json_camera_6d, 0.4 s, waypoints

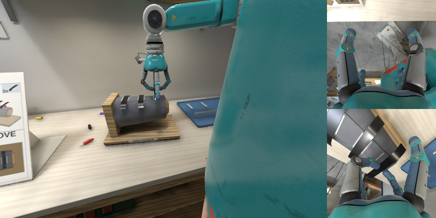R -28 -72 438, 0 89 45, 99 -6 11, 13, tips 0 -14 111, 75 0 122, 0 13 111, -81 0 120. L -212 -114 43, 0 89 45, 51 -39 77, 126, tips 0 73 123, 73 0 123, 0 -73 123, -73 0 123. Base. Head -59 27. Camera 1178, 0 -89 -45
{"right": {"position": [-0.028, -0.072, 0.438], "rotation": [-0.125, -0.447, 0.886, 0.992, -0.056, 0.112], "gripper": 0.013, "thumb": [0.000, -0.014, 0.111], "index": [0.075, 0.000, 0.122], "middle": [0.000, 0.013, 0.111], "ring": [-0.081, 0.000, 0.120]}, "left": {"position": [-0.212, -0.114, 0.043], "rotation": [-0.862, -0.230, 0.453, 0.508, -0.392, 0.767], "gripper": 0.126, "thumb": [0.000, 0.073, 0.123], "index": [0.073, 0.000, 0.123], "middle": [0.000, -0.073, 0.123], "ring": [-0.073, 0.000, 0.123]}, "base": [0.000, 0.000, 0.000], "head": [-1.038, 0.471]}

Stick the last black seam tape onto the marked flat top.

{"right": {"position": [-0.029, -0.053, 0.449], "rotation": [-0.125, -0.447, 0.886, 0.992, -0.056, 0.112], "gripper": 0.000, "thumb": [0.000, -0.006, 0.106], "index": [0.076, 0.000, 0.121], "middle": [0.000, 0.004, 0.105], "ring": [-0.085, 0.000, 0.117]}, "left": {"position": [-0.212, -0.114, 0.043], "rotation": [-0.861, -0.230, 0.453, 0.508, -0.392, 0.767], "gripper": 0.126, "thumb": [0.000, 0.073, 0.123], "index": [0.073, 0.000, 0.123], "middle": [0.000, -0.073, 0.123], "ring": [-0.073, 0.000, 0.123]}, "base": [0.000, 0.000, 0.000], "head": [-1.038, 0.471]}
